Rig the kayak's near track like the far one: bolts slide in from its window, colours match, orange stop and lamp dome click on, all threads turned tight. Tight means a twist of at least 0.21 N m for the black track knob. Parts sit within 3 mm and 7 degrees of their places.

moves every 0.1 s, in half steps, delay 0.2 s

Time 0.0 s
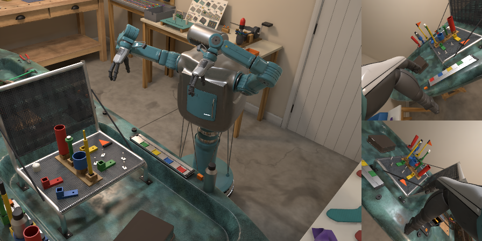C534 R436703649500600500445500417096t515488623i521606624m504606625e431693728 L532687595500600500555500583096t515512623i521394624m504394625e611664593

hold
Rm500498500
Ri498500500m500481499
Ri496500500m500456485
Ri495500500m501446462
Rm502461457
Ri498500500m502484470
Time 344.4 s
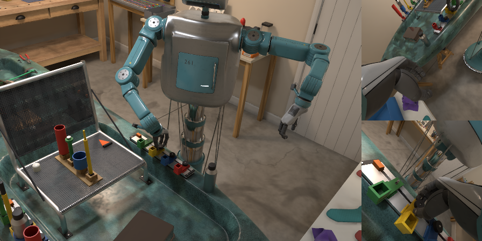C534 R492761577499600499565501576021t514527625i524562625m506564625e447690614 L630707544525595519576469557040t515481624i524426625m506426626e667646611

R498500499499610498500m500492497
R500500500499608498500i498494498
R500500500498606499500
R500498500498606499500e493530585
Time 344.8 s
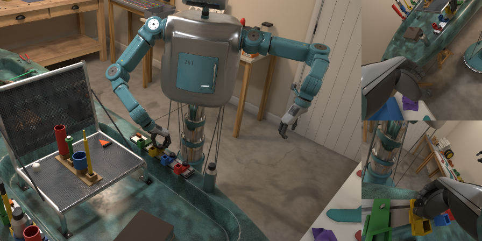C534 R492761577499600500600501504020t515528624i525562625m506564625e434695631 L631707544525595519576469557040t515481624i524426625m506426626e667646611

R500498500499606498500
R502500499499606498500t501507498i499496499m500496498e550560583
R501500498498608501500t500499500i500499500m500499500
R499498498498562501500i500501500m500501500
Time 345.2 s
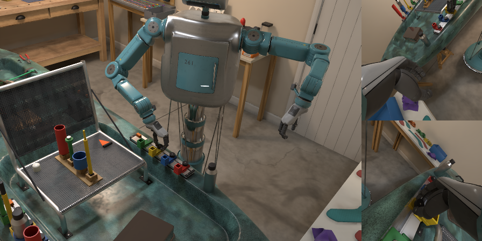C534 R492761577500600500574500433020t516528624i524563625m506564625e432701649 L631707544525595519576469557040t515481624i524426625m506426626e667646611

R500498500500476500500t500499500i500502500m500502500
R500502500501414502500t500499500i500503500m500502500
R496502499500396500500t500498500i500503500m500503500
R498500501500394500500t500497500i500503500m500503500e466446416
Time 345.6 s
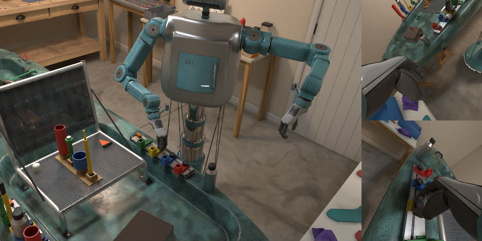C534 R493761577500600500554500416024t515526625i524565625m506566626e434703653 L631707544525595519576469557040t515481624i524426625m506426626e667646611

R500498500502394499500t500498500i500503500
R502498499502392499500
R500500500502390499500
R502500499502388499500
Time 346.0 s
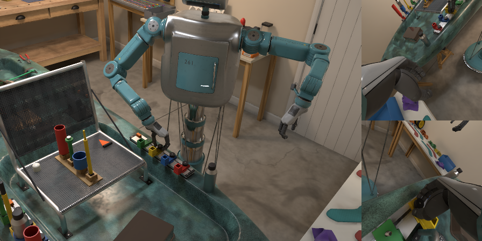C534 R492761577499600500595501468030t515524625i524568625m506569626e430696640 L631707544525595519576469557040t515481624i524426625m506426626e667646611

R502498499502388499500t500501500
R502498501500390500500
R501498502501390502500
R500500500501388502500t500505500i500495500m500495500
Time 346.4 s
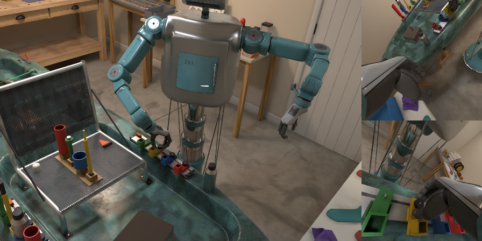C534 R492761577500600499588500547030t515524625i524569626m506569626e440692622 L631707544525595519576469557040t515481624i524426625m506426626e667646611

R499498498501388502500t500506500m500494500
R500498500501424502500t500506500i500494500m500494500
R500500500501508502500t499500500i500494500m500499500
R500500500501578502500t499505498i499498499m500497498
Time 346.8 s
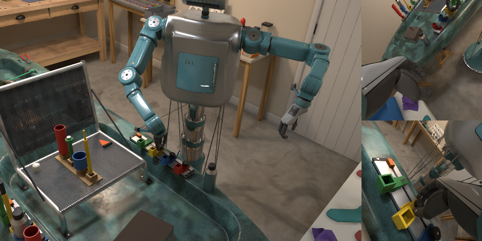C534 R492761577501600499519501598023t516527625i524565626m506566626e457688607 L631707544525595519576469557040t515481624i524426625m506426626e667646611

R498500501500606500500t500511497i499497499m500495498e432516548
R500500500500610500500t502516495i499496498m500493497
R500500500500610500500t503515496
R500500500499610498500i499495498
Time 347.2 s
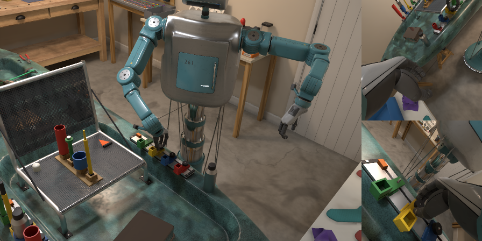C534 R492761577499600499567501574021t514528624i524563625m506565626e445691616 L630707544525595519576469557040t515481624i524426625m506426626e667645611

R500500500499610498500t503513497i499494498m499492497
R498500501499610498500
R500500500499608498500
R502500499499606498500e482524582
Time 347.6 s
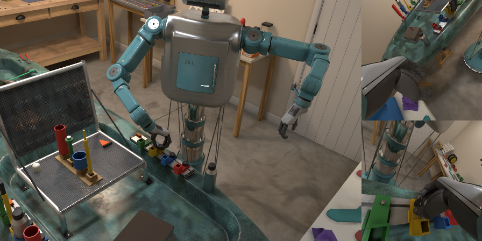C534 R492761577499600500599501513020t515529624i524563625m506565626e435694630 L631707544525595519576469557040t515481624i524426625m506426626e667645611

R502500499498604501500e510542587
R500500500498606501500
R501500498499608498500
R499498498499600498500
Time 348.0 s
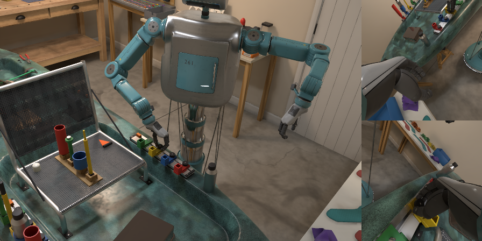C534 R492761577499600500579501439020t515529624i524563625m506565625e432700648 L631707544525595519576469557040t515481624i524426625m506426626e667646611

R498498499498562501500
R498498499499524502500
Rt501509497i499496499m500495498
Rt501510497
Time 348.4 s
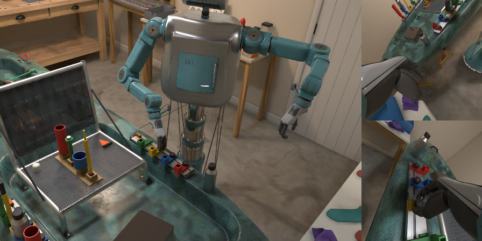C534 R492761577501600500525500403020t516529624i524563625m506565625e445711661 L631707544525595519576469557040t515481624i524426625m506426626e667646611

R498498501500498500500t500507498i499496499m500496499
R500500500500494500500t500502500i500499500m500499500
R499500498500482500500t500499500i500500499m500501500
R502500499501444502500t500499500i500501500
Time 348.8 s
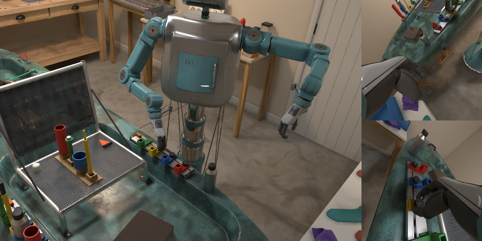C534 R492761577500600500524500403021t516529624i524564625m506565626e445711661 L631707544525595519576469557040t515481624i524426625m506426626e667646611

R502502501501408502500t500498500i500502500m500502500
R498500501502396499500t500498500i500503500m500503500e430436422
R496500501502396499500t499497500i500503500m500503500
R500500500502394499500
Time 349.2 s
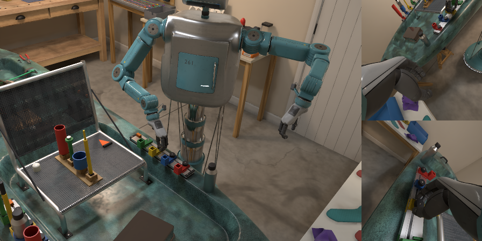C534 R492761577499600500566500424025t517526625i525566625m506567626e432701650 L631707544525595519576469557040t515481624i524426625m506426626e667646611

R500500500502392499500
R502498499501390498500i499501500
R502498501501388498500t499500500
R502498501502388499500
